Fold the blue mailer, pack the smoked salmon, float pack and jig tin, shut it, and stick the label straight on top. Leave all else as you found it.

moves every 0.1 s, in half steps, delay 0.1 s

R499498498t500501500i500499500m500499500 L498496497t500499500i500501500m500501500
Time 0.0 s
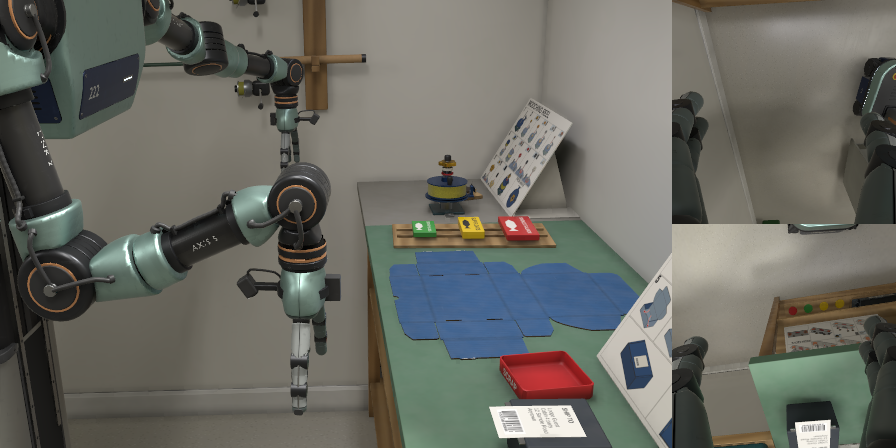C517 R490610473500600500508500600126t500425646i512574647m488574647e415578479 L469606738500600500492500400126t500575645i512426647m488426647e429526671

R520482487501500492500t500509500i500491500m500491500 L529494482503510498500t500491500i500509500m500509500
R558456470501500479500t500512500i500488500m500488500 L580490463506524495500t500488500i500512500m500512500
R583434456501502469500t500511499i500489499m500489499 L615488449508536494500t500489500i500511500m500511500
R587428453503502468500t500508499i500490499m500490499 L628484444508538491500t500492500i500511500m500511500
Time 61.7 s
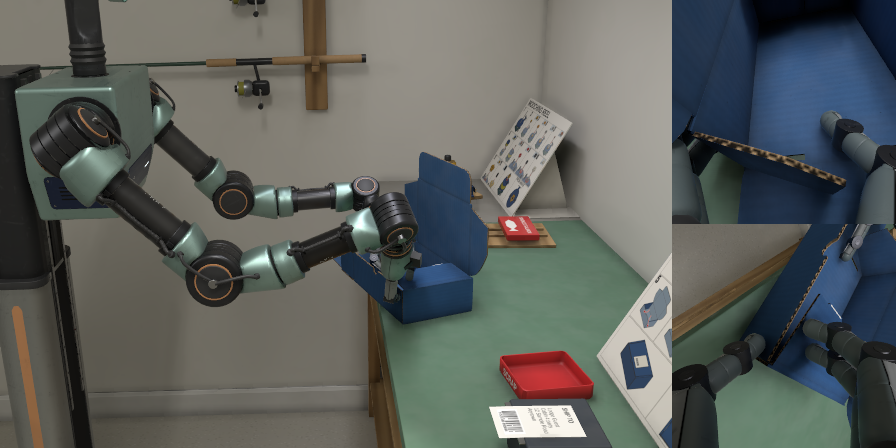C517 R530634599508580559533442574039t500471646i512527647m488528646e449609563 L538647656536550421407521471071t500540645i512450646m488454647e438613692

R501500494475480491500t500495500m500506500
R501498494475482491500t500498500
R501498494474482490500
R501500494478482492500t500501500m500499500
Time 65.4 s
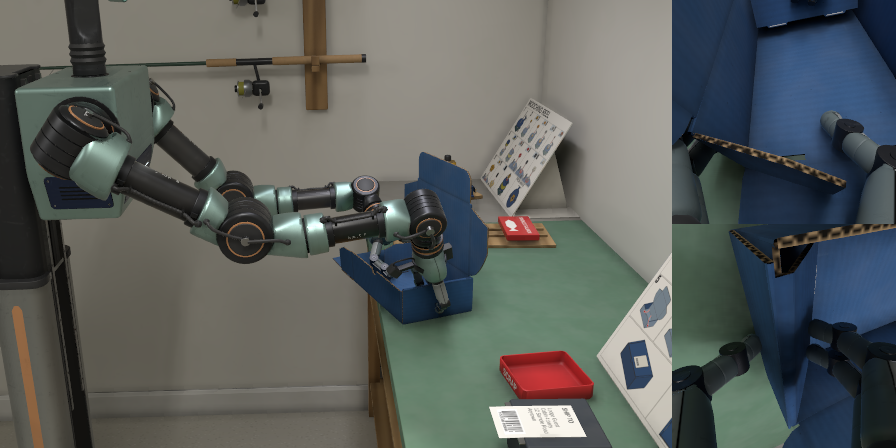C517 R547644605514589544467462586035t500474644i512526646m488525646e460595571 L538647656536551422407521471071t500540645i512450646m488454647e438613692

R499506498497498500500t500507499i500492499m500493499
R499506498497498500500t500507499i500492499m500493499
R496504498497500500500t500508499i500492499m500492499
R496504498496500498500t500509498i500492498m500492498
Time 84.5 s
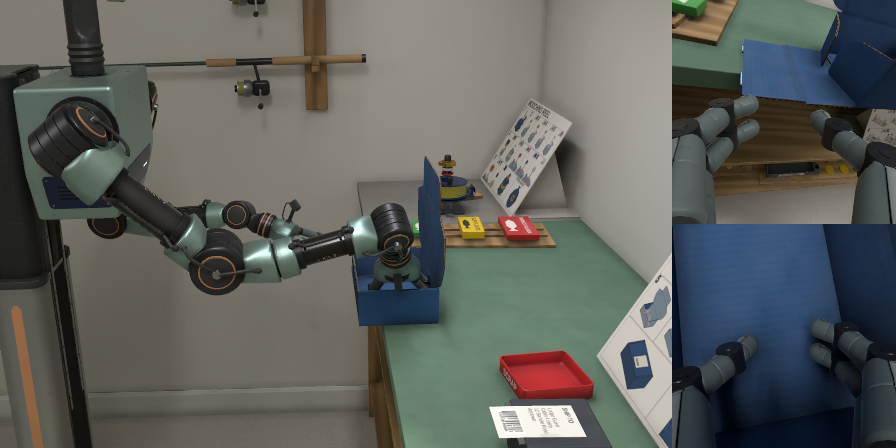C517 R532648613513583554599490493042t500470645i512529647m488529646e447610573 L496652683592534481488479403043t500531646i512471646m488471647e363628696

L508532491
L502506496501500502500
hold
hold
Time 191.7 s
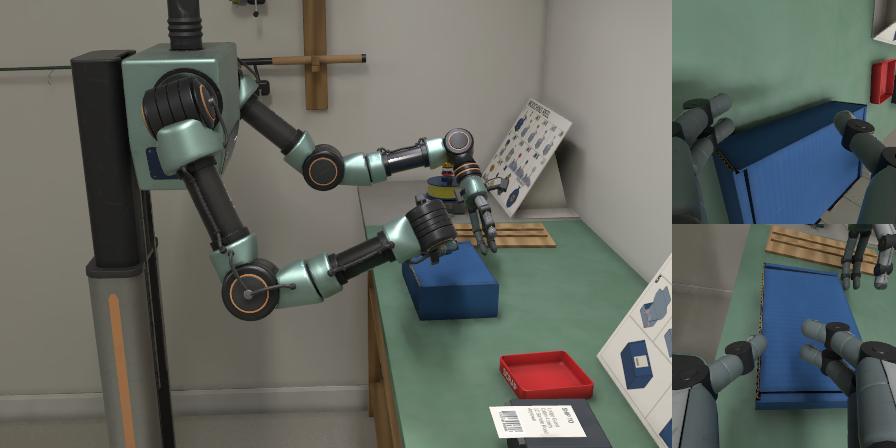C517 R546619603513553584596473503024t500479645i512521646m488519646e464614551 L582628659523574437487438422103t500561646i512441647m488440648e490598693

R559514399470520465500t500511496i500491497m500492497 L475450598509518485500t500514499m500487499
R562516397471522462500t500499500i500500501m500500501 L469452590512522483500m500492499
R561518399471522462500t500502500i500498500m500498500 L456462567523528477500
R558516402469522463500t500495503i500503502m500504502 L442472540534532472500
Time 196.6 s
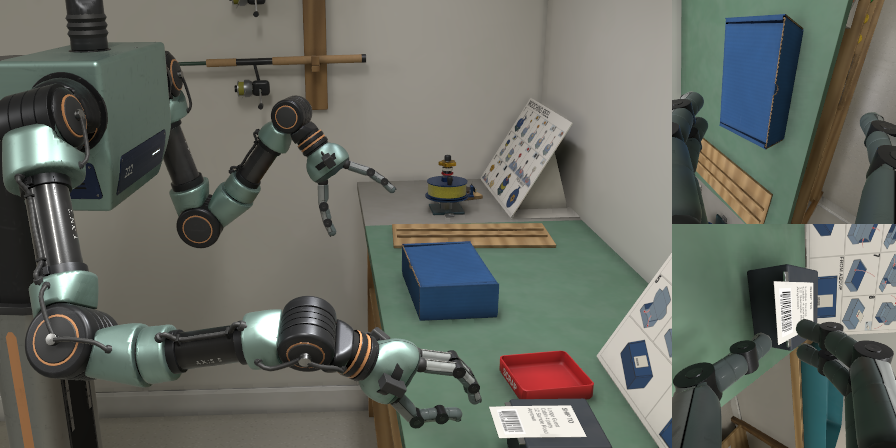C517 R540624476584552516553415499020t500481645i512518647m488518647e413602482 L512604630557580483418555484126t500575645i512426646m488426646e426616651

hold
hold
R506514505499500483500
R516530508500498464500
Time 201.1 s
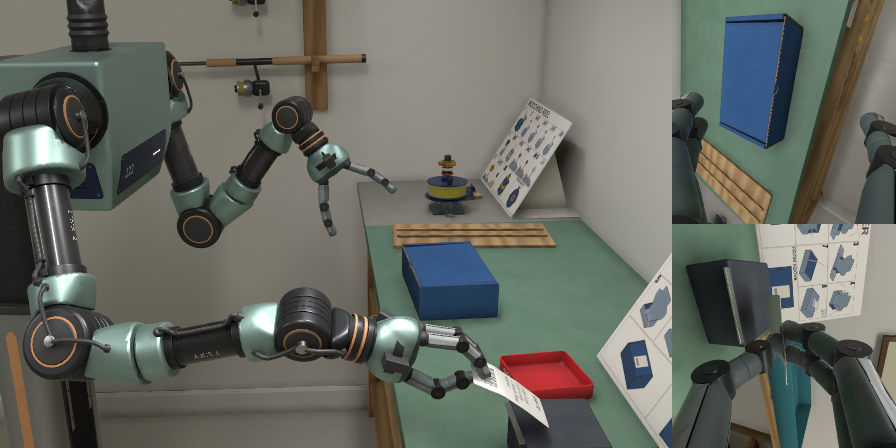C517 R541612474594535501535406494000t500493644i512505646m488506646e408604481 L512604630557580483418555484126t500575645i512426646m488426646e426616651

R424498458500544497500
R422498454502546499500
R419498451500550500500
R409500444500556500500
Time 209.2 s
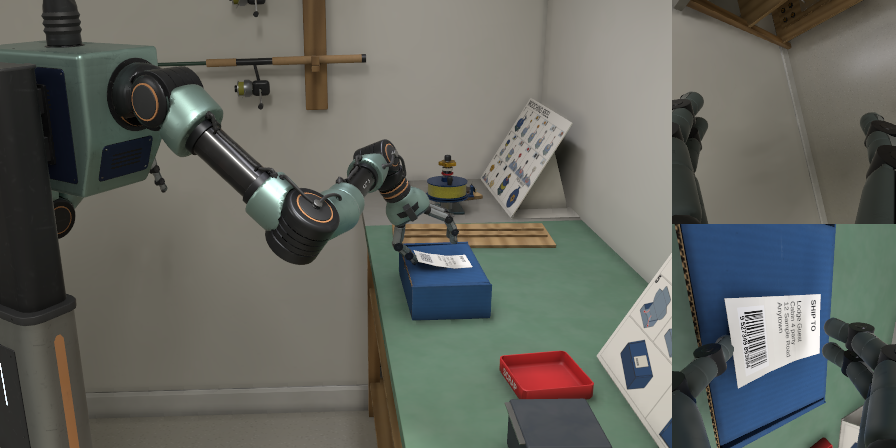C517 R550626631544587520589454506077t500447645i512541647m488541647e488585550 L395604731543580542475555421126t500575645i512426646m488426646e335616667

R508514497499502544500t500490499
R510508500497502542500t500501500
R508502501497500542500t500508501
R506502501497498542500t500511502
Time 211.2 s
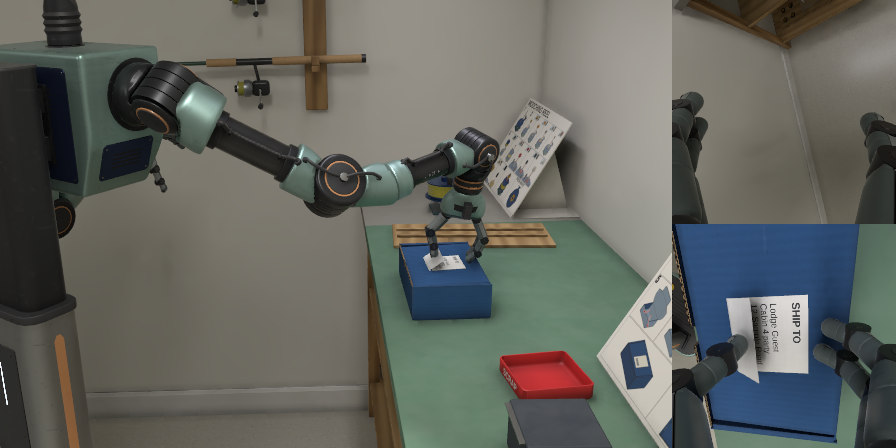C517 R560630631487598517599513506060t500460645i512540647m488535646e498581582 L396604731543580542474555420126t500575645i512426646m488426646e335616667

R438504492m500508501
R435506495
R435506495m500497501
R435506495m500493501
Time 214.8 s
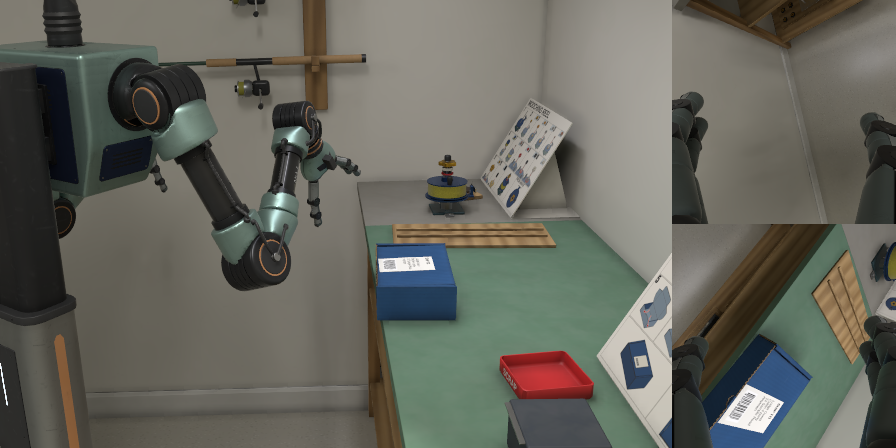C517 R493605663529580552546440566126t500425645i512574647m488574647e453615583 L396604731542580542474555420126t500575645i512426646m488426646e336616667

R471496512499486498500
hold
hold
hold
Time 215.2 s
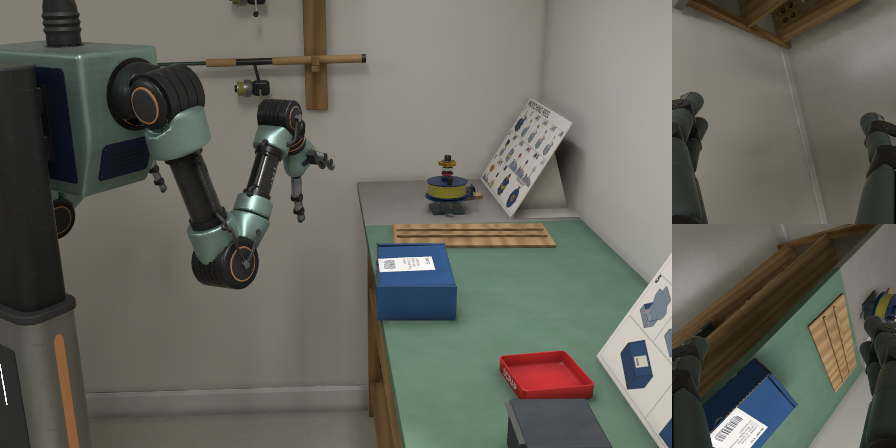C517 R487604666525580554538440571126t500425645i512574647m488574647e448616587 L395604731543580542475555420126t500575645i512426646m488426646e335616667

hold
hold
hold
hold
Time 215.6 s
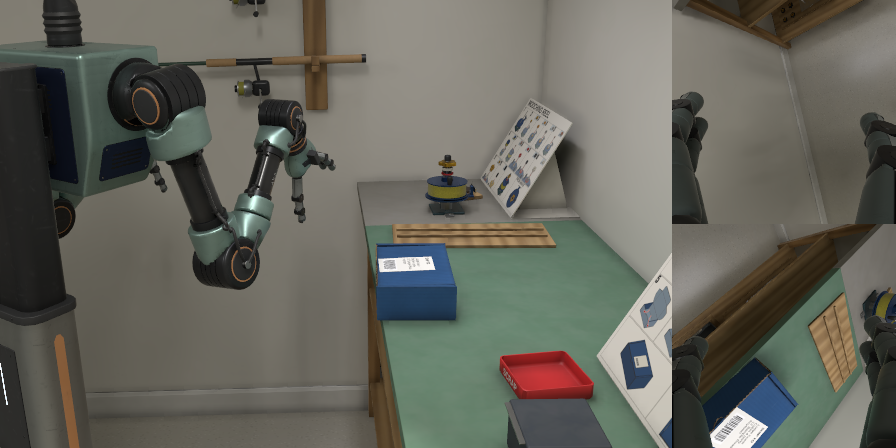C517 R487604666525580554538440571126t500425645i512574647m488574647e448616587 L395604731543580542475555420126t500575645i512426646m488426646e335616667

R523512467493518508500
R544526436485536514500
R555532417482542519500
R556532416482542519500
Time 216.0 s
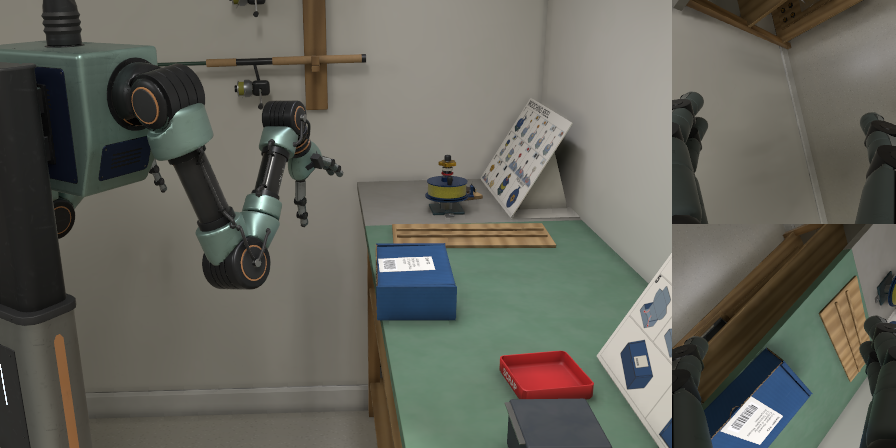C517 R493608657527585545553448567126t500425645i512574647m488574647e462612574 L395604731543580542475555420126t500575645i512426646m488426646e335616667

R555532417482544519500
R553532421482544519500
R553532421479544519500
R551530422481542517500
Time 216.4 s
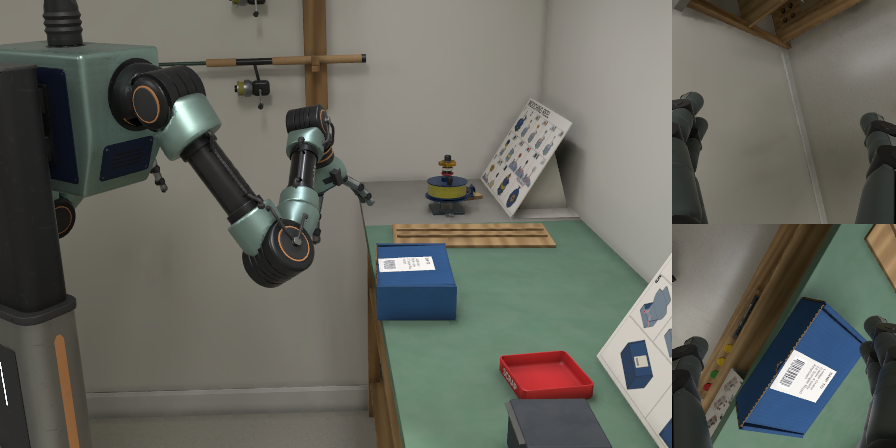C517 R505615640526594524578465552126t500425645i512574647m488574647e480596555 L396604731543580542475555421126t500575645i512426646m488426646e335616667

R551534425482538516500
R548542435487534515500
R538556461492520509500
R528566484
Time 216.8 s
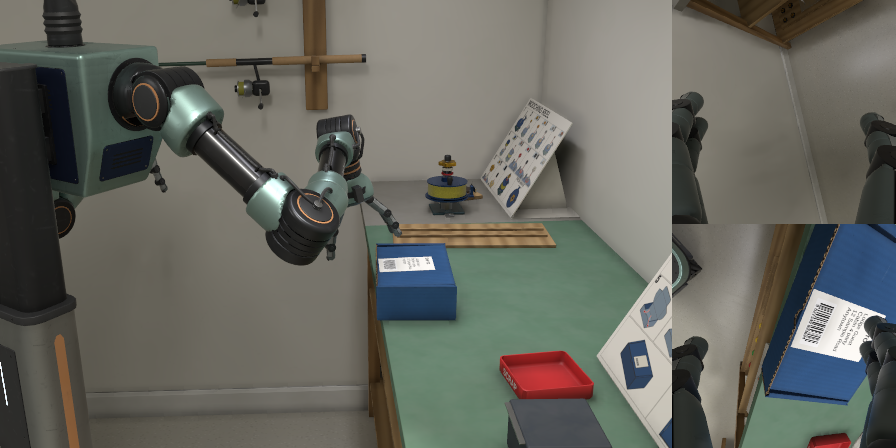C517 R516624625518598507593480532126t500425645i512574647m488574647e486585546 L396604731543580542474555421126t500575645i512426646m488426646e335616667

R512560499
R501544502
R497522500
R496504498
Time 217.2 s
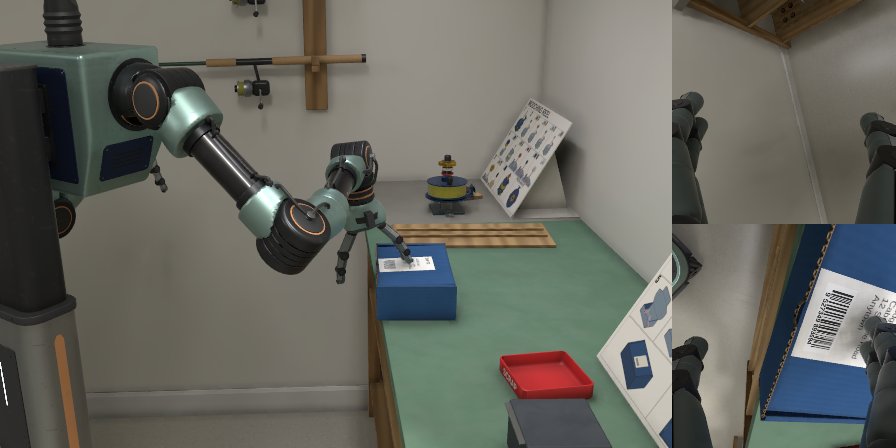C517 R518636625518598506593481532126t500425645i512574646m488574646e481591547 L396604731543580542474555420126t500575645i512426646m488426646e335616667

R492484499
R486472501
R473478501
R464494500
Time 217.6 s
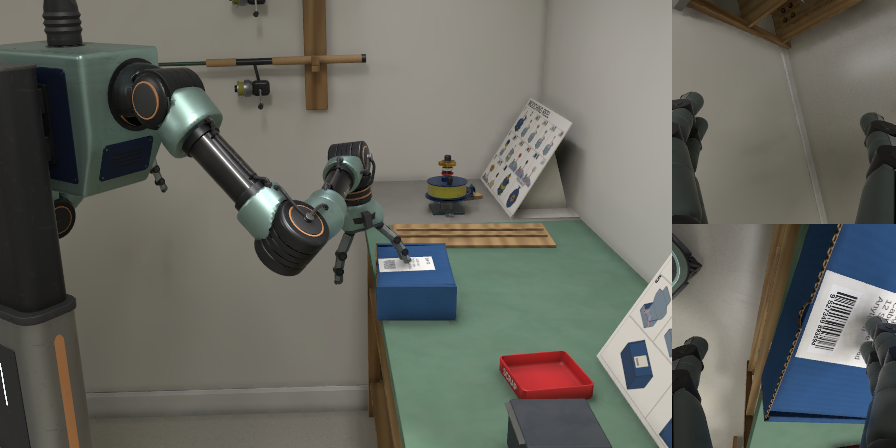C517 R516632625518598506593481532126t500425645i512574646m488574646e482590547 L396604731543580542474555421126t500575645i512426646m488426646e335616667

R472514499
R487522500
R494518499
R497504500
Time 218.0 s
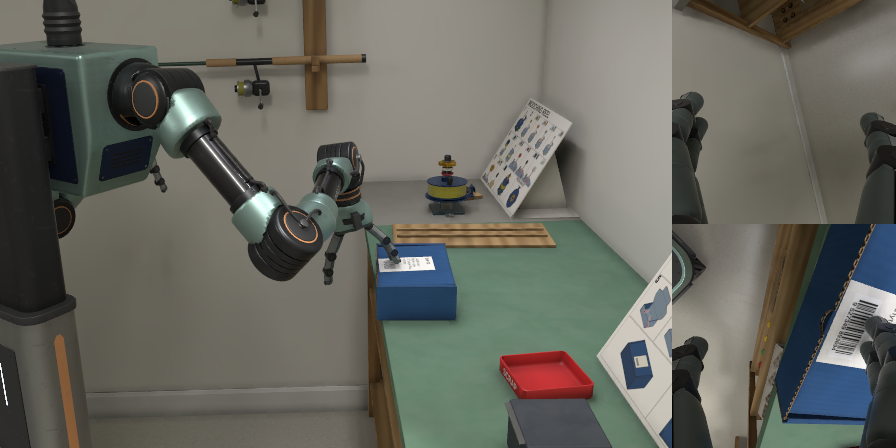C517 R512636625518598506593481532126t500425645i512574646m488574646e478594547 L395604731543580542475555420126t500575645i512426646m488426646e335616667

R494484499
R486472498
R473478501
R464496500
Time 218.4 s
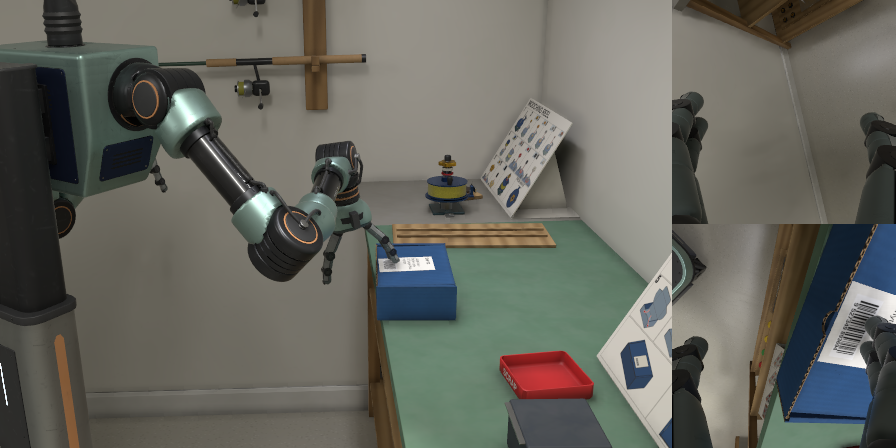C517 R510633625518598506593481532126t500425645i512574646m488574646e479593547 L396604731543580542474555420126t500575645i512426646m488426646e335616667

R473514501
R487524500
R496518498
R500506497
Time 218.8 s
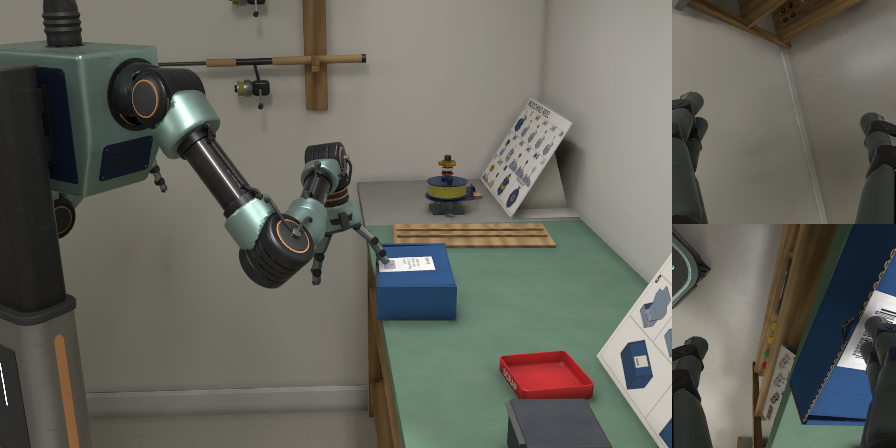C517 R506636625518598506593481532126t500425645i512574646m488574646e474597547 L395604731543580542475555420126t500575645i512426646m488426646e335616667

R516500498
R532500498
R542500498
R540500497
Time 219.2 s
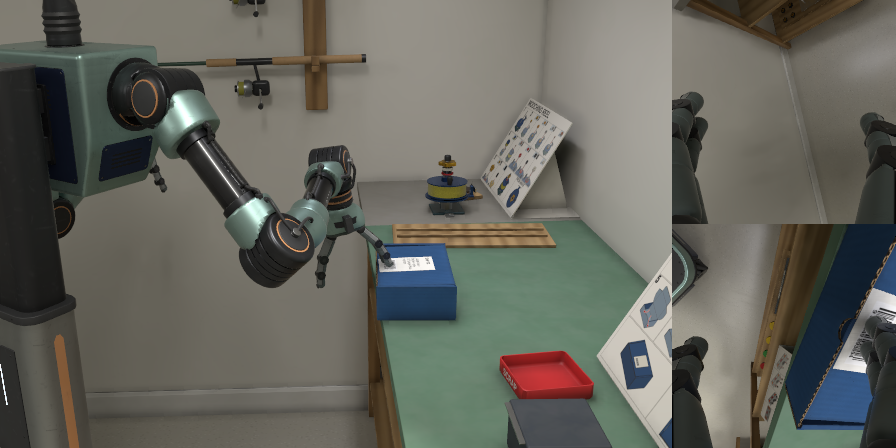C517 R510636625519598506593480532126t500425645i512574646m488574646e477595547 L395604731543580542475555420126t500575645i512426646m488426646e335616667

R540500497
R539500495m500499500
R525500496
R509496498
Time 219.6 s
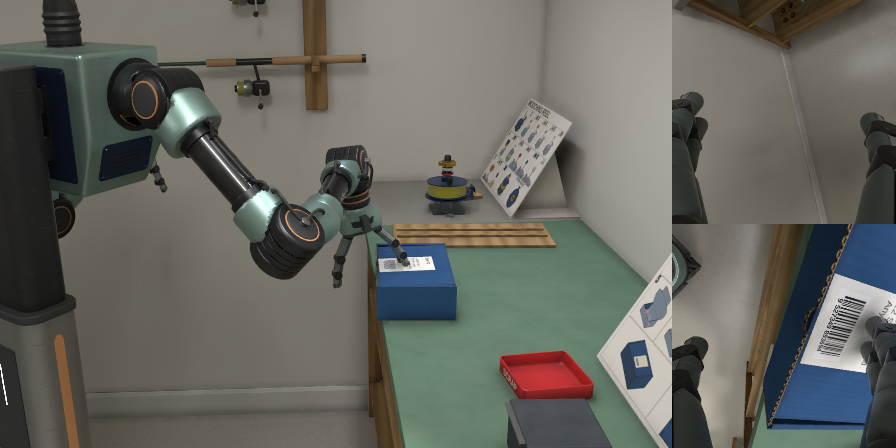C517 R518636625519598506593480532126t500425645i512574646m488574646e481591547 L395604731543580542475555420126t500575645i512426646m488426646e335616667

R502478499
R496454498i500500501
R480434500
R462424499i500499500
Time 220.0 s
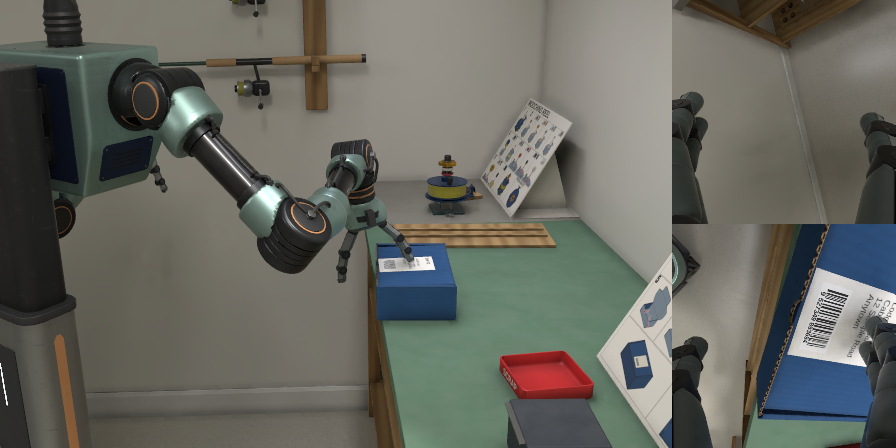C517 R518630625518598506593481532126t500425645i512575647m488573646e485586546 L396604731543580542474555420126t500575645i512426646m488426646e335616667

R450420501i500499500m500501500
R447424500
R464452500
R486482498
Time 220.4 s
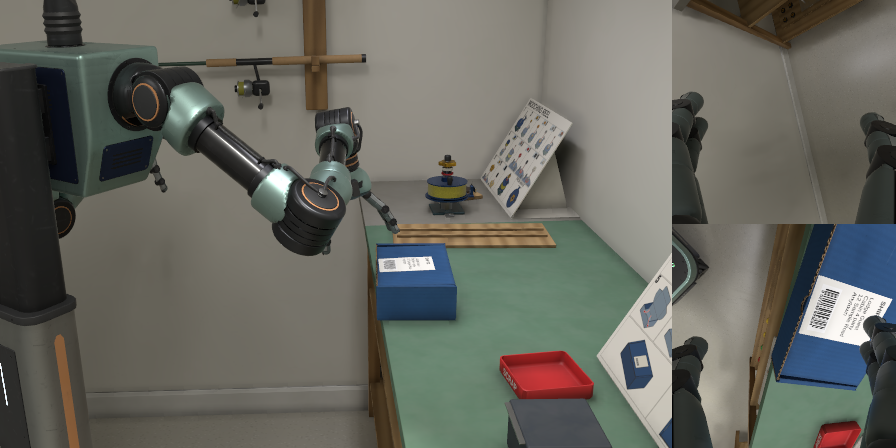C517 R509614625519598506593480532126t500425645i512573647m488574646e490580546 L396604731543580542475555421126t500575645i512426646m488426646e335616667

hold
hold
R482524503503506490500
R468546507506514478500
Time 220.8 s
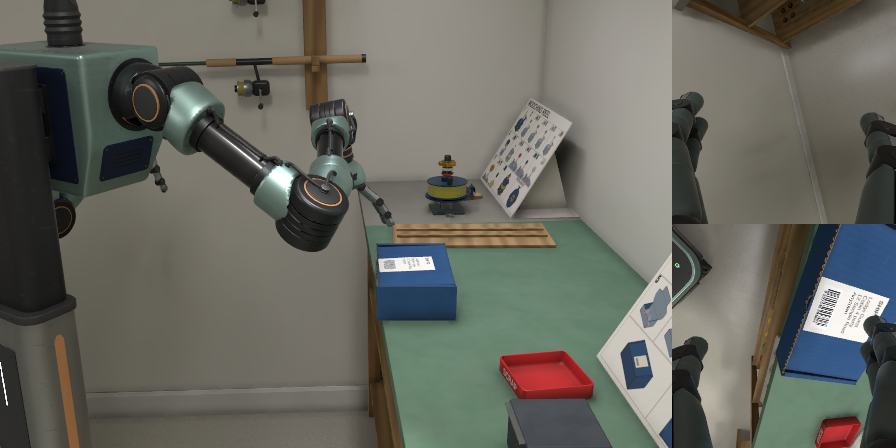C517 R509614625519598506593480531126t500425645i512573647m488575646e488583547 L396604731543580542474555420126t500575645i512426646m488426646e335616667

R462552509506516472500
R463548508505516474500
R465546507506516475500
R466546506504514476500
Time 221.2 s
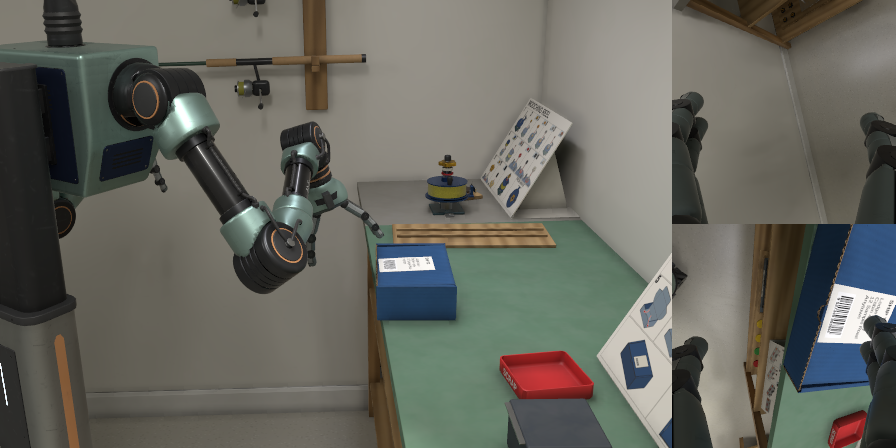C517 R501625627537593507591462519126t500425645i512573647m488574646e459609555 L396604731543580542474555420126t500575645i512426646m488426646e335616667

R468546504504514476500
R472550504503514478500
R483562501501508484500
R497574500
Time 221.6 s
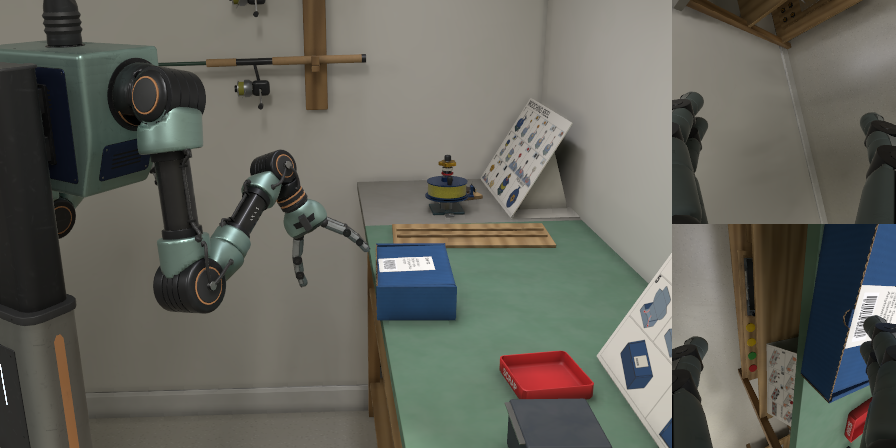C517 R496636629551586506585449509126t500425645i512573647m488574646e426617563 L395604731543580542475555420126t500575645i512426646m488426646e336616667

R506582498500500497500
R513576497
R518546497
R527514499
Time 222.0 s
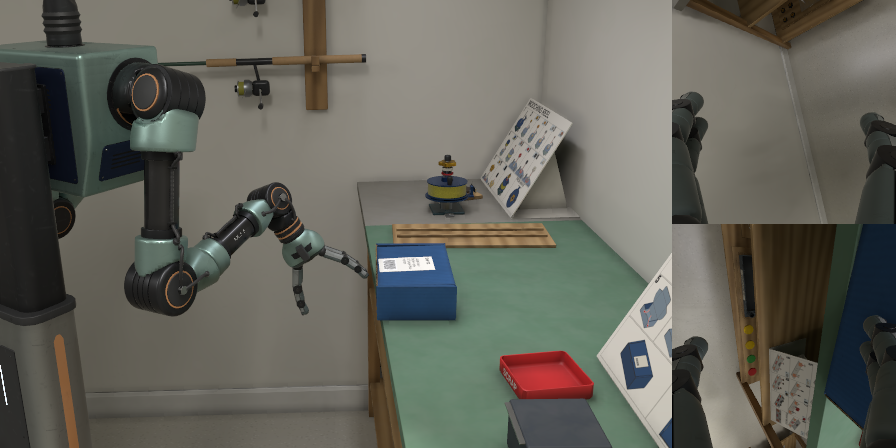C517 R498652628553585505584447509126t500425645i512573647m488574646e425616560 L396604731543580542474555420126t500575645i512426646m488426646e335616667

R534498499
R539498498
R543498497
R543498497
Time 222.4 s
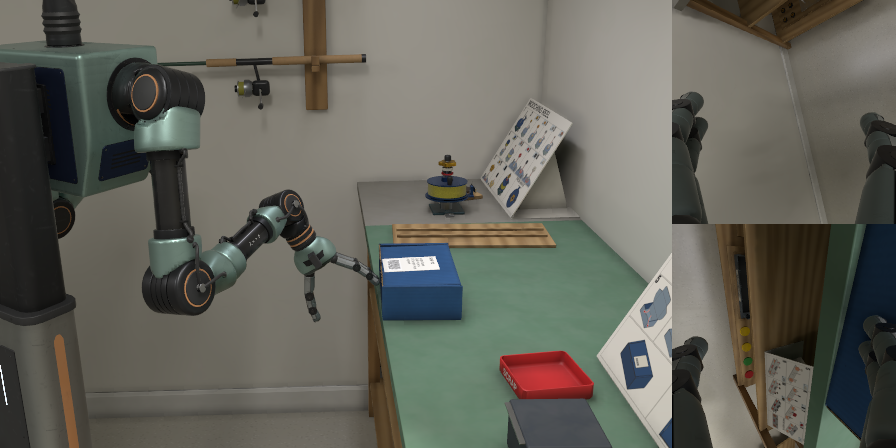C517 R505652628553585505584447509126t500425645i512573647m488574647e437615557 L395604731543580542475555420126t500575645i512426646m488426646e335616667

R540498497
R530494497
R492482499
R453466501
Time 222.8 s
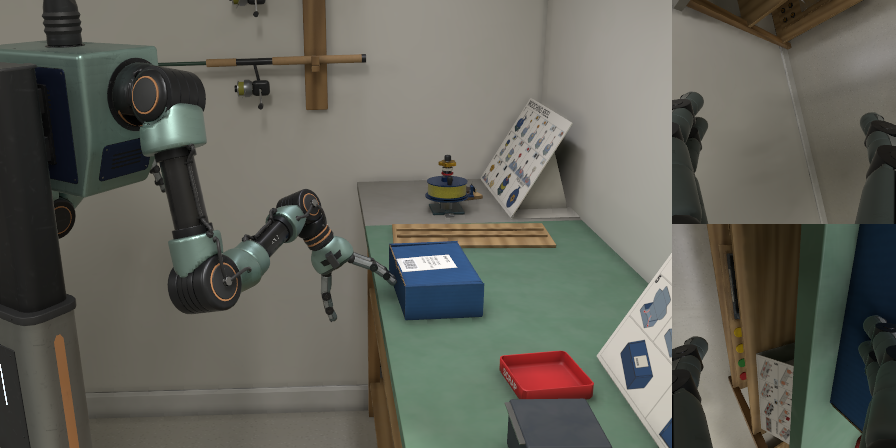C517 R512652628553585505584447509126t500425645i512573647m488573647e443614556 L396604731543580542474555420126t500575645i512426646m488426646e335616667

R433438501
R434418506500496500500
R448416525502482499500
R463424544503466498500
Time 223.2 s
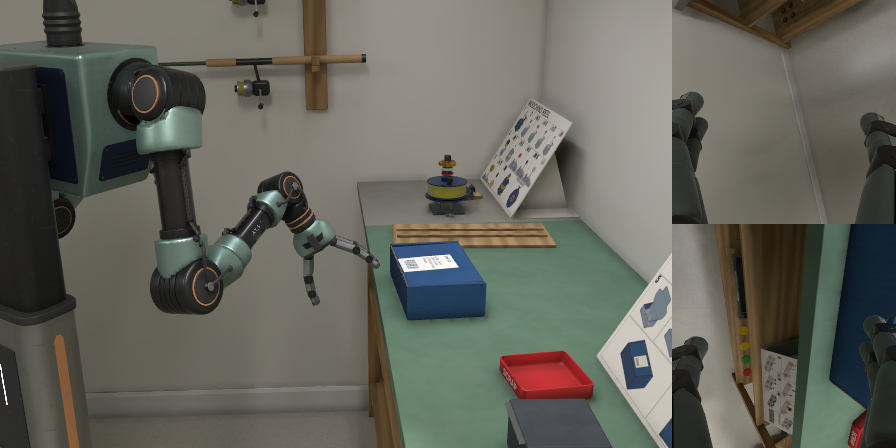C517 R500638629553585507584447511126t500425645i512573647m488574647e431617561 L395604731543580542475555420126t500575645i512426646m488426646e335616667

R472430559503452498500
R476434567503446498500
R478434570506444498500
R478434573506442498500
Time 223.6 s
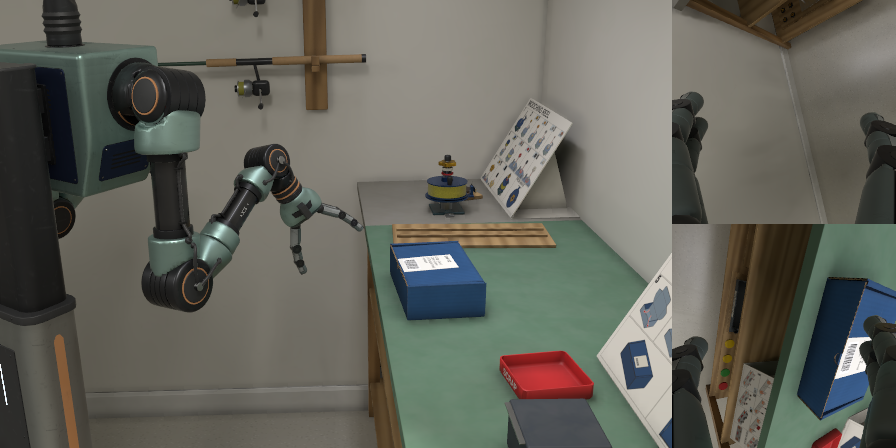C517 R494624643548583527574445538126t500425645i512573647m488574647e431618571 L396604731543580542475555420126t500575645i512426646m488426646e335616667

R478436570505442496500
R479434572505442496500
R479434572504442499500
R482440565504448499500
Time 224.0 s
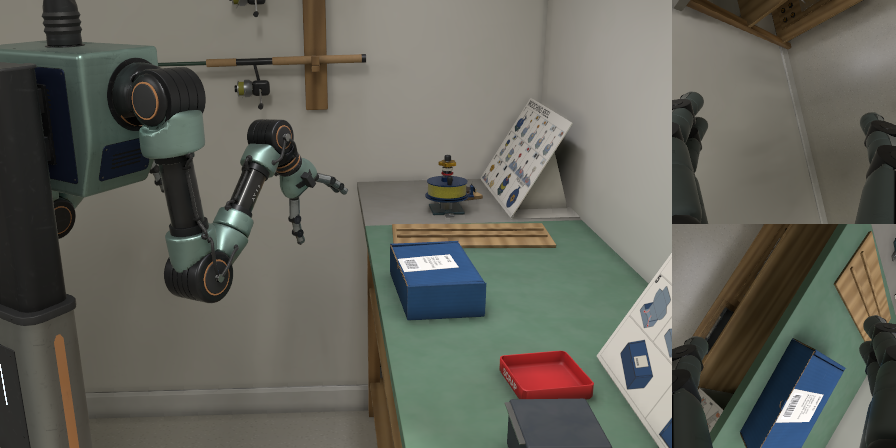C517 R489610659534581547551442563126t500425645i512573647m488574647e442617583 L395604731543580542475555420126t500575645i512426646m488426646e335616667

R488464537504468499500
R493486511
R496496498
hold
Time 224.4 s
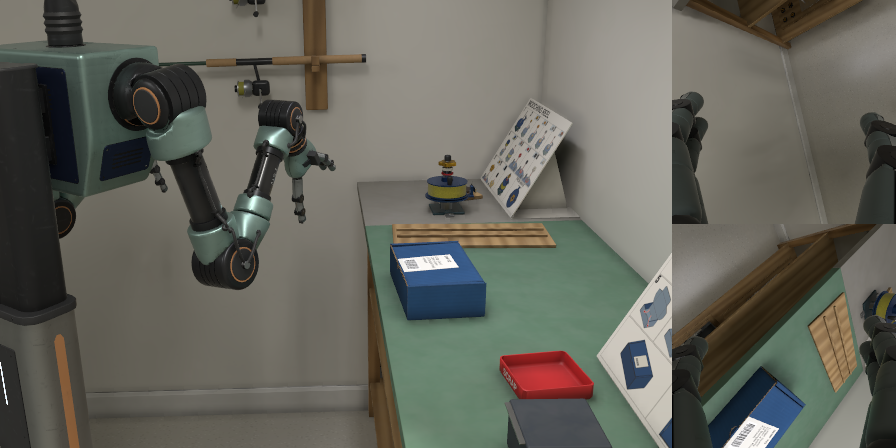C517 R487604666525580555538440571126t500425645i512573647m488574647e447616587 L396604731543580542475555420126t500575645i512426646m488426646e335616667

hold
hold
R502500499
R502500499
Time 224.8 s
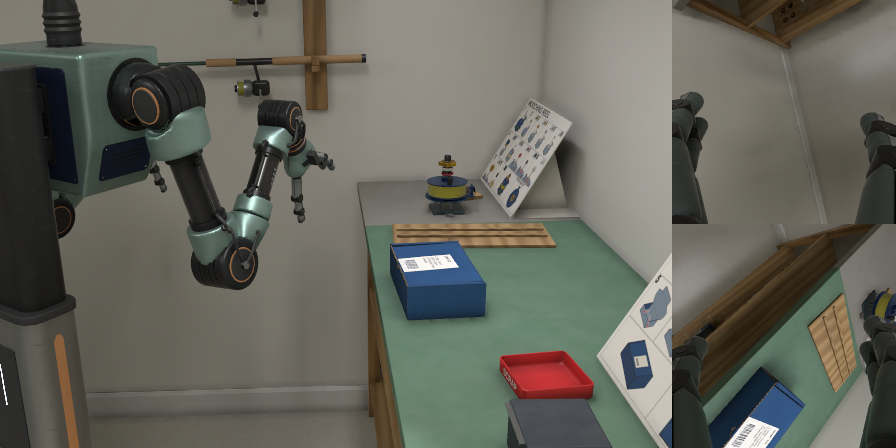C517 R487604666525580555538440570126t500425645i512573647m488574647e448616587 L395604731543580542475555420126t500575645i512426646m488426646e335616667

hold
hold
hold
hold
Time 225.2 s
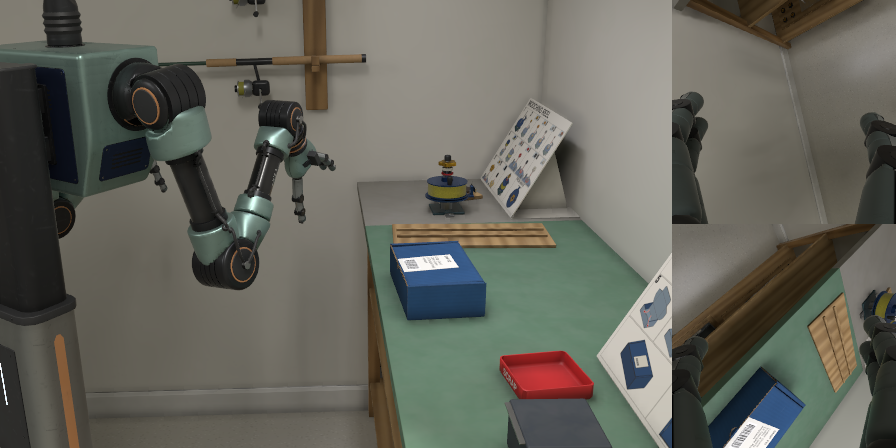C517 R487604666525580555538440570126t500425645i512573647m488574647e448616587 L395604731543580542475555420126t500575645i512426646m488426646e335616667

hold
hold
hold
hold
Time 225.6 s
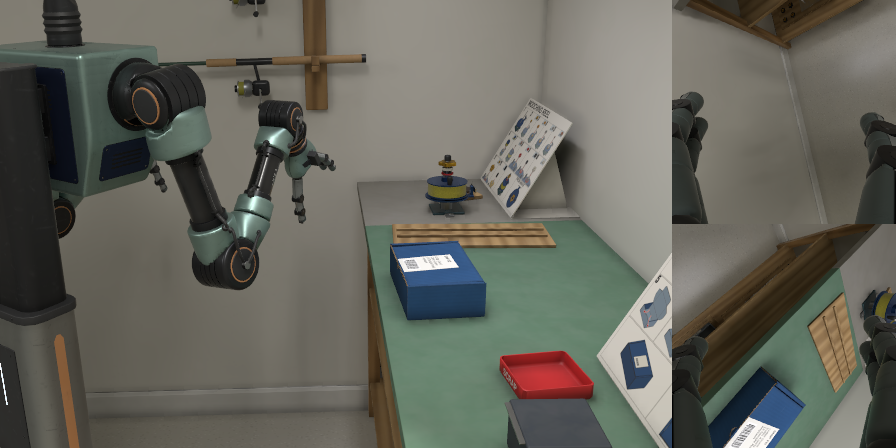C517 R487604666525580555538440570126t500425645i512573647m488574647e448616586 L395604731543580542475555420126t500575645i512426646m488426646e335616667

hold
hold
hold
hold
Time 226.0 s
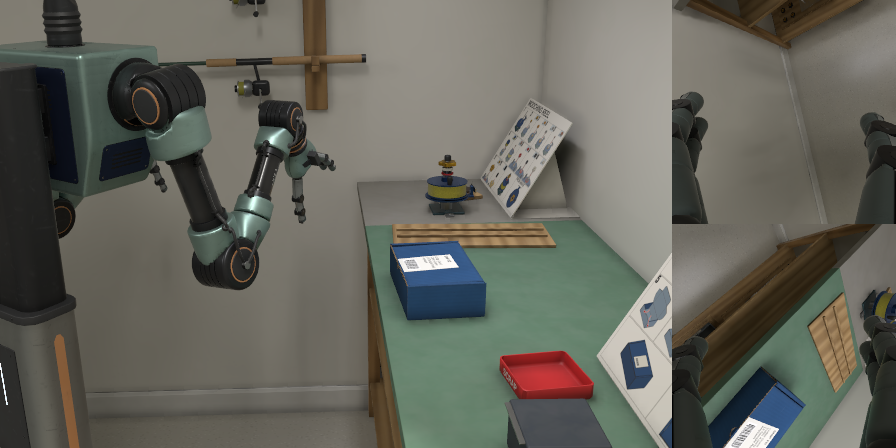C517 R487604666525580555538440570126t500425645i512573647m488574647e448616586 L395604731543580542475555420126t500575645i512426646m488426646e335616667

done
